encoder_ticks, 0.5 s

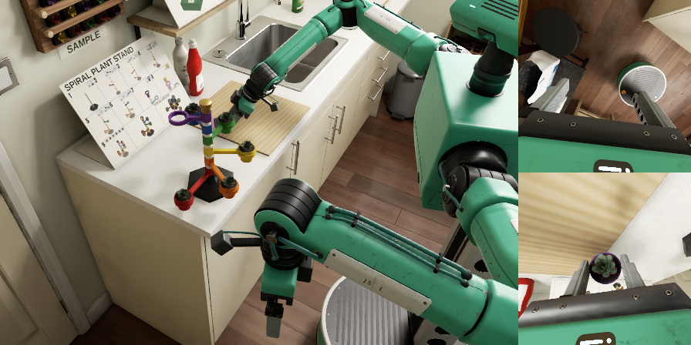R joints 99 46 -120 97 -116 41 -126, 714 -255 62, 54 13 -83, -22 98 1, 49. L joints 6 107 9 104 111 -100 17, 436 546 335, 0 0 -100, 0 -100 0, 110. Torso joints 699. Base. Camera 415 933 979, 11 -72 -69, -98 -18 3
3179,2567,679,3153,733,2516,619,49,2112,3271,2156,3232,3310,912,2236,110,699,0,0,2048

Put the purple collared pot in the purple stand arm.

3292,2448,747,3036,1045,2820,651,46,2112,3270,2155,3232,3309,912,2236,110,700,0,0,2048
